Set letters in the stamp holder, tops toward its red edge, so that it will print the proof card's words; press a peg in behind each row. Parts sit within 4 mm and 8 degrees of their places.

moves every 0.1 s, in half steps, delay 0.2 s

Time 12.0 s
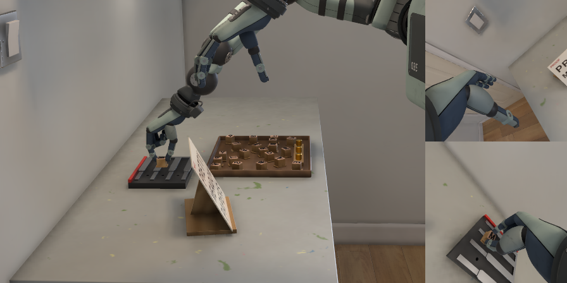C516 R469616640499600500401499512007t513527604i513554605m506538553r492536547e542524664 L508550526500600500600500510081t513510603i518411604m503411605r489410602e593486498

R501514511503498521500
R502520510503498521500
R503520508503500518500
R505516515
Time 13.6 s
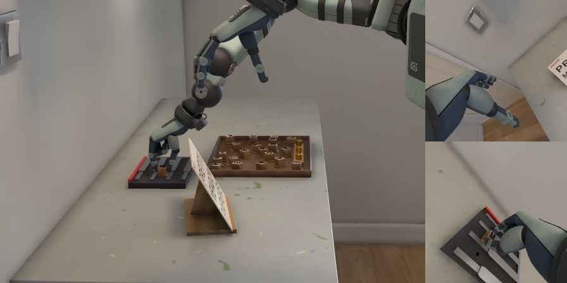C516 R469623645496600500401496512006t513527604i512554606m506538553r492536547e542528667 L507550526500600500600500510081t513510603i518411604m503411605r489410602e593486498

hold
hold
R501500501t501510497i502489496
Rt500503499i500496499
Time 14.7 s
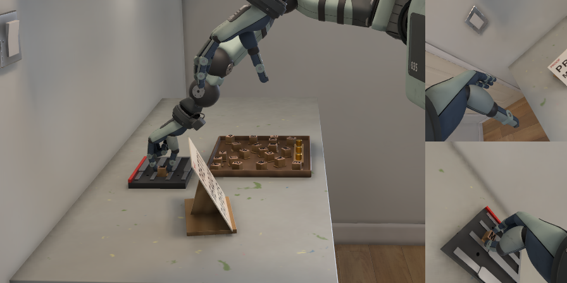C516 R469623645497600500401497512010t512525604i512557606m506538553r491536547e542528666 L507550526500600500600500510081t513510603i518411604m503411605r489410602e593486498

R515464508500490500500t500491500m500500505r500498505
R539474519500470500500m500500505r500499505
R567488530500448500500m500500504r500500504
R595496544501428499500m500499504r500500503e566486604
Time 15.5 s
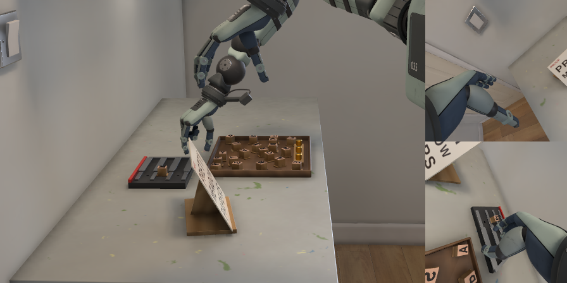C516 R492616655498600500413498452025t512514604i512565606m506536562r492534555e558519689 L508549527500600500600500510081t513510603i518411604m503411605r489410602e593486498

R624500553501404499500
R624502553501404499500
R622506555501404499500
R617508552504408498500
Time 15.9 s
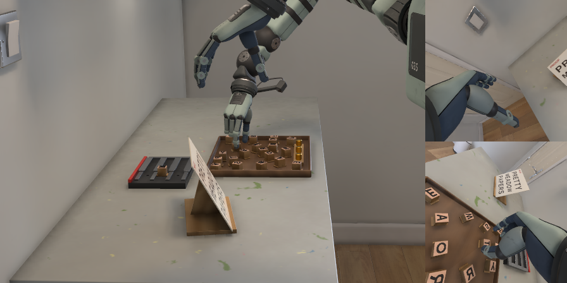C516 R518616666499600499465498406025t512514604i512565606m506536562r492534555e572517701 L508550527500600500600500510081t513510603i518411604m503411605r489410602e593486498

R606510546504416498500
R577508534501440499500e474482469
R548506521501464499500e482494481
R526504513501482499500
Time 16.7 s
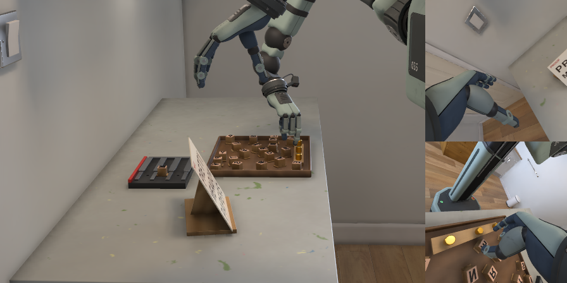C516 R546619679500600499540499408025t512514604i512565606m506536562r492534555e568509693 L508550527500600500600500510081t513510603i518411604m503411605r489410602e593486498

R501498499
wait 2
R493506505t500503500i500496500
R485512508t500505500i500494500
R490518505i500494500
R499524501t500504500i500493500
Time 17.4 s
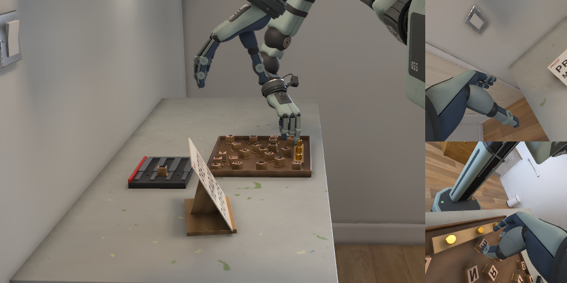C516 R545620679500600500540500408023t512515604i512563606m506536562r492534555e566511693 L508549527500600500600500510081t513510603i518411604m503411605r489410602e593486498

R503524500t500504500i500493500
R501518499t500504500i500493500
R501510499t500504500i501493500
Rt500504500i501493500
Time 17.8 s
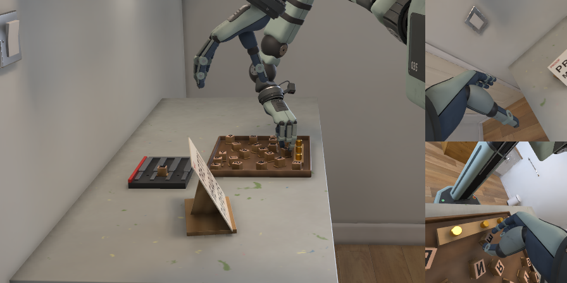C516 R544624680500600499540499408015t512519604i512556606m506536562r492534555e565514694 L507550527500600500600500510081t513510603i518411604m503411605r489410602e593486498

Rt500504500i500496500
Rt501505499i501494498
Rt501510497i502489495m500500498r500500498
Rt502515496i503485494m500500497
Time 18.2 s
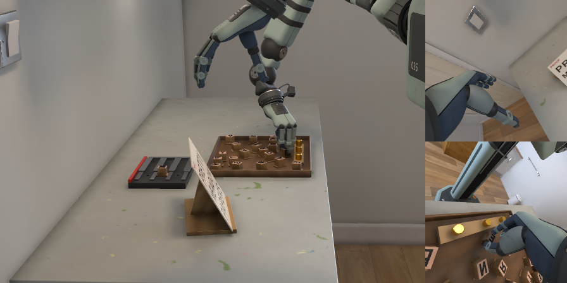C516 R544626680500600500540499408010t512522605i513551606m506536562r492534555e564515694 L508550527500600500600500510081t513510603i518411604m503411605r489410602e593486498

Rr500500497
Rt501516496m500500497
Rm500500497r500500498
Rr500500498
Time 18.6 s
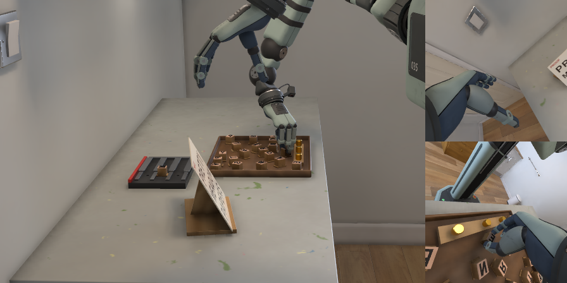C516 R544626680500600500540500408008t513522604i514550605m506536559r492534553e564515694 L507550527500600500600500510081t513510603i518411604m503411605r489410602e593486498

R501494499t502514496m500500497r500500498
R501480499
R501464499m500500498r500500498
R500452497500502500500
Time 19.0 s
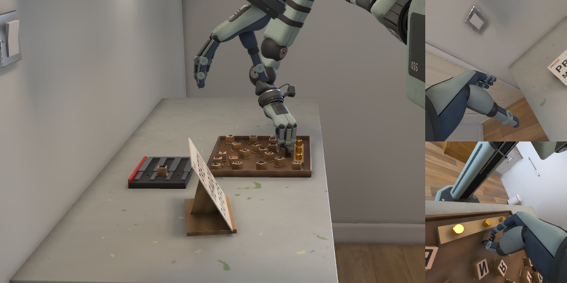C516 R544625680500600500540499408008t512523604i514550606m506537556r492534550e565514694 L507550527500600500600500510081t513510603i518411604m503411605r489410602e593486498

R491448492500510500500m500501498r500501498
R465464479500530500500
R435486464500552500500
R408496450501574501500
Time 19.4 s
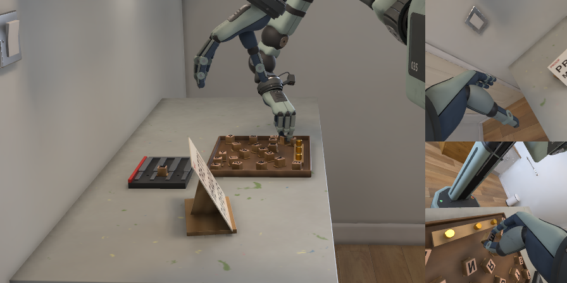C516 R543616679500600499537500407008t512523604i514550606m506537554r492534549e568508693 L508550527500600500600500510081t513510603i518411604m503411605r489410602e593486498

R390498440501590501500t503515496r500501499e512540529
R383498433500596503500
R381498432500598503500
R380496431501598501500
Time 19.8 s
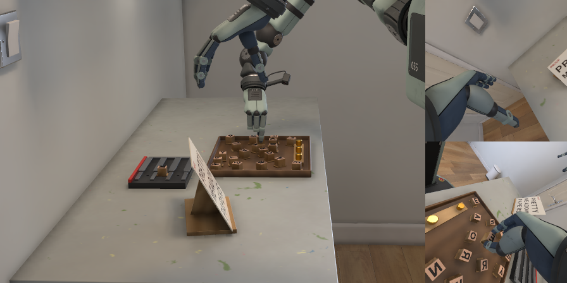C516 R524615670500600501486501401009t513523604i514550606m506538553r492535548e572514699 L507550527500600500600500510081t513510603i518411604m503411605r489410602e593486498

R380498431501598501500
R381502429501598501500
R382504431501598501500
R387506435503592503500e413522378
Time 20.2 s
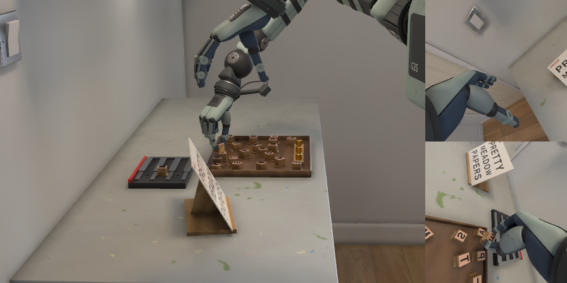C516 R498615656501600502424502435009t513523605i514550606m506538553r492536547e562517693 L508549527500600500600500510081t513510603i518411604m503411605r489410602e593486498

R399508440503584503500e424538371
R429508453501562501500
R460506470501536501500
R482502487501518501500
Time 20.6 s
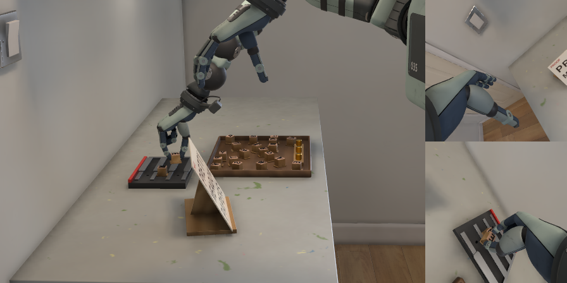C516 R471616642502600503400502503009t513523605i514550606m506538553r492536547e542523664 L507550526500600500600500510081t513510603i518411604m503411605r489410602e593486498

R493500496500508503500
hold
hold
R503498500500500500500
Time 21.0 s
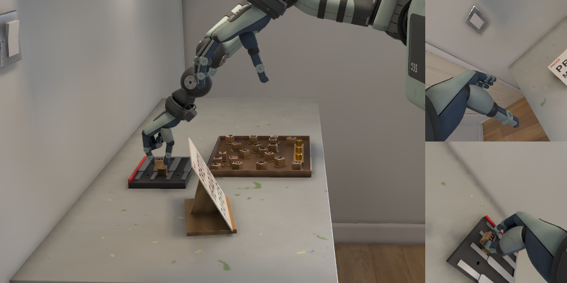C516 R466617639501600503401501516009t513523605i514550606m506538553r492536547e540525659 L508549526500600500600500510081t513510603i518411604m503411605r489410602e593486498

hold
R503498500
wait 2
R504504501502500507500
R504510501502500515500
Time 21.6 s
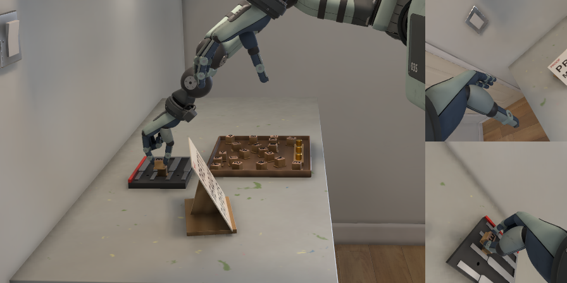C516 R466617639501600503401501516009t513523605i514550606m506538553r492536547e540525659 L508550526500600500600500510081t513510603i518411604m503411605r489410602e593486498

R506516502503500518500
R506518505503500518500
R505514510
R505508518
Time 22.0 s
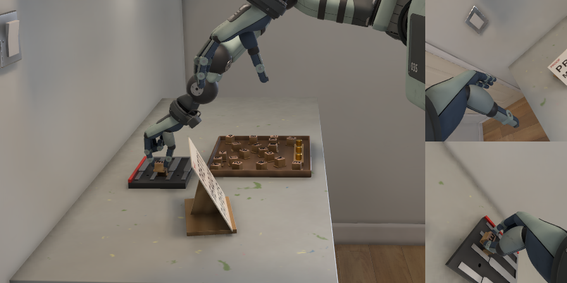C516 R467619639492600504402492516009t513523605i514550606m506538553r492536547e540526660 L508550526500600500600500510081t513510603i518411604m503411605r489410602e593486498

R505502528499500501500
R505500531t503515495i501486495r500501500
R504504520
R505506507
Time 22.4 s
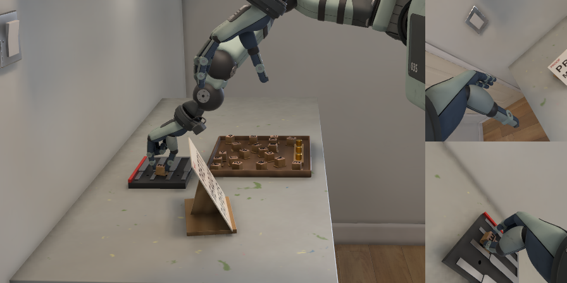C516 R467621644487599505402487516009t513523605i514550606m506538553r492536547e541527664 L507550526500600500600500510081t513510603i518411604m503411605r489410602e593486498

R506504500
R508500497
R507500498500500494500t500514496
R506500500499500489500
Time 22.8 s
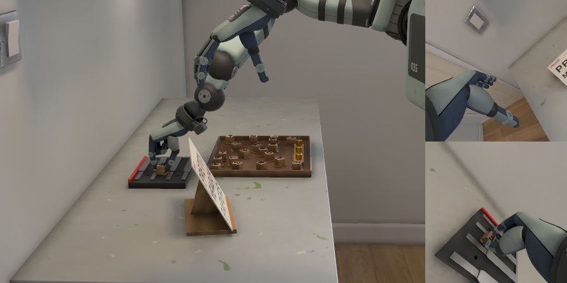C516 R468622645487599504402487516008t516524604i513551606m506538553r492537547e541528665 L507550527500600500600500510081t513510603i518411604m503411605r489410602e593486498

R501504499497500482500
R499504499497500479500
R500504500499500486500t500512496i503484494
R500504500
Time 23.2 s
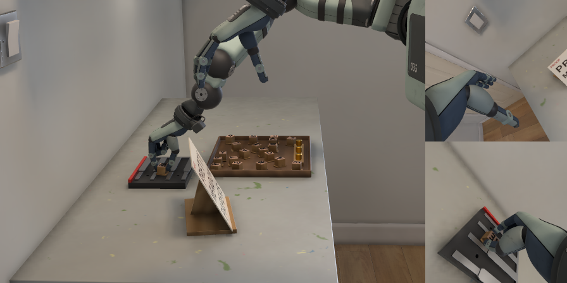C516 R468623645494600503401494516008t515524604i513552606m506538553r492537547e541528664 L507550526500600500600500510081t513510603i518411604m503411605r489410602e593486498

hold
hold
hold
hold
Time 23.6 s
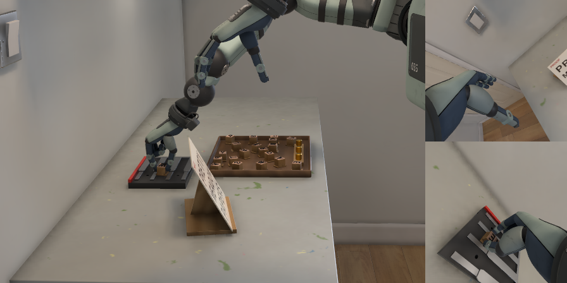C516 R467623645500600503401500516009t515523604i513550605m506538553r492537547e540529662 L508550526500600500600500510081t513510603i518411604m503411605r489410602e593486498

R506500500
R508500499t499515496i502486495
R511500499
R511502499
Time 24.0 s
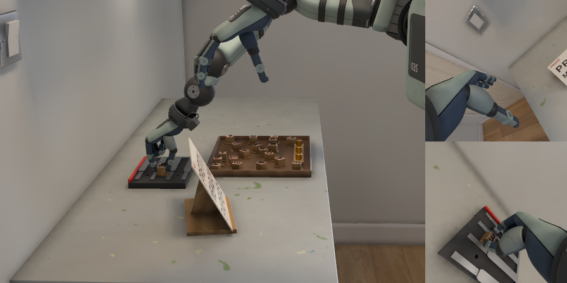C516 R467623645500600503401500516009t514523604i514550605m506538553r492537547e540528662 L507550526500600500600500510081t513510603i518411604m503411605r489410602e593486498

R507504501
Rt502512496i503483494
R504500501
R503500500
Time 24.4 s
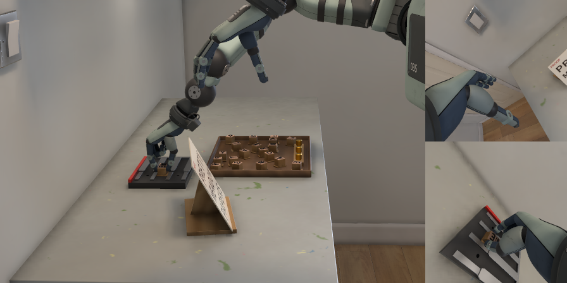C516 R468623645500600503401500516008t512525604i513552606m506538553r492537547e540528662 L507550526500600500600500510081t513510603i518411604m503411605r489410602e593486498

hold
hold
Rt501509498i501487496
R506498500t500503499i500496499
R506496500t500499500i500501500
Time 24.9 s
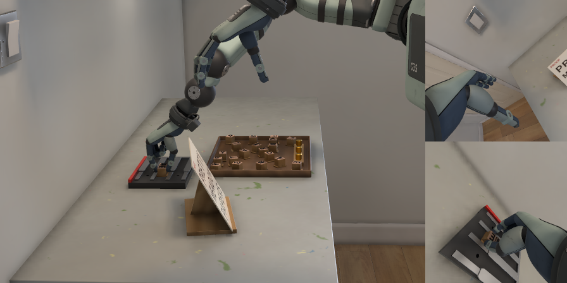C516 R468624645500600503401500516008t513524604i514552606m506538553r492537547e540529662 L507550526500600500600500510081t513510603i518411604m503411605r489410602e593486498

hold
R503496500t500499500
R503494500t500499500i500500499
R503486500t500497500i500502499
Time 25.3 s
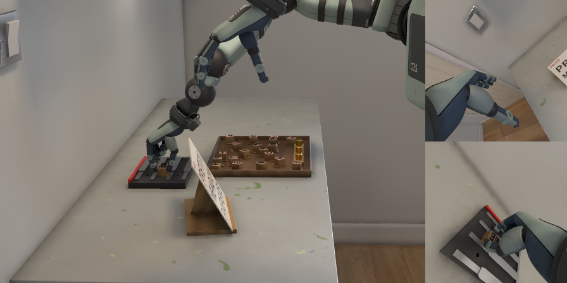C516 R468623645501600503401500516010t513523604i514554606m506538553r492537547e541528662 L508550526500600500600500510081t513510603i518411604m503411605r489410602e593486498

R503478500t500493500i500508499m500499503r500499502
R507468501499498499500t500489501i499512500m500499506r500498505
R517462505497494500500i499509500m500499506r500498506
R543472514493488502500t500495500m500500505r500499505
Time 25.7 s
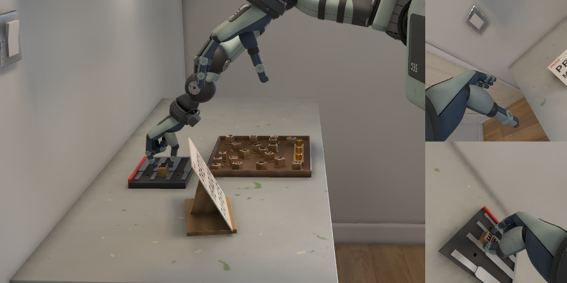C516 R468620645501600503401500516017t513519604i514559605m506537554r492536548e541526663 L507550526500600500600500510081t513510603i518411604m503411605r489410602e593486498

R575488524489480501500t500499500m500500504r500499504e542478585
R604496531484472500500t500501500
R618498533480466501500
R622498534479466500500
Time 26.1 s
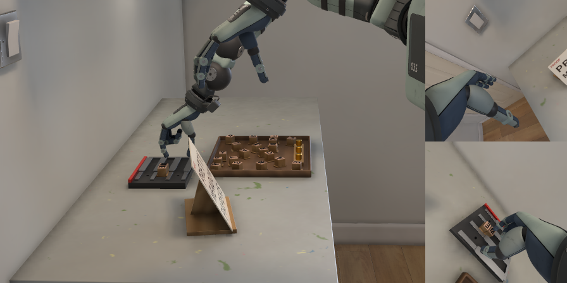C516 R483616649501600495400501501026t513512605i513565605m506536562r492534555e551519680 L507550526500600500600500510081t513510603i518411604m503411605r489410602e593486498

R622500534480466498500t500501500
R622502534481464497500e615534599
R620504534481466494500e623552587
R602506526484472494500
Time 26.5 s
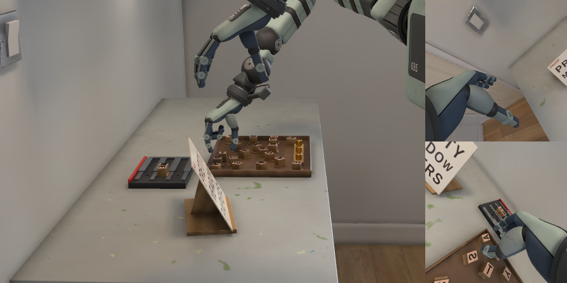C516 R507616654504598483402500479025t513513605i513565605m506536562r492534555e567521699 L508549527500600500600500510081t513510603i518411604m503411605r489410602e593486498

R583510518487476494500e568526531
R572510515490478494500e530478505
R559506515493482496500e505456491
R548506513496488496500e496462489
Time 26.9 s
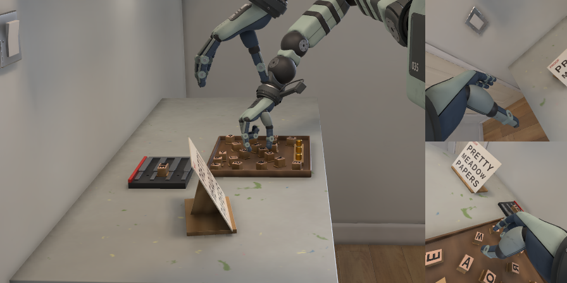C516 R527618658512595472409499459025t513513605i513565605m506536562r492534555e590530713 L508549527500600500600500510081t513510603i518411604m503411605r489410602e593486498

R530504508497492497500e492476491
R517502505497496497500e491486492
Re493494496
hold
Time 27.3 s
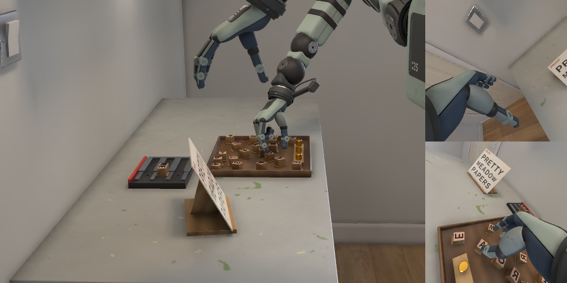C516 R536619661516594470413500451025t513513605i513565605m506536562r492534555e590521711 L508550527500600500600500510081t513510603i518411604m503411605r489410602e593486498

hold
hold
hold
R508506499t500503500i500497500
R514514496t500505500i500495500e491502498
